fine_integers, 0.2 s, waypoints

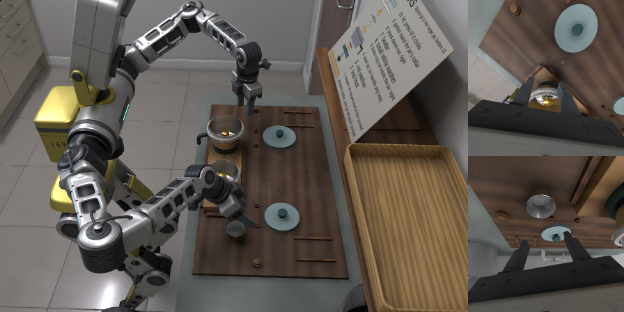R 469 -232 951, 56 12 -82, -33 94 -9, 68. L 457 159 1013, -4 5 -100, 53 -84 -6, 46. Base. Camera 453 -953 1880, -2 71 -70, 100 3 1
46944,-23182,95119,-4596,24848,258,6785,45730,15948,101258,-29603,-8593,308,4612,0,0,0

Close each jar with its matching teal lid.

51027,-21020,96182,-8508,26279,-474,6687,51732,16920,99818,-29750,-9069,97,4514,-78,-10,2
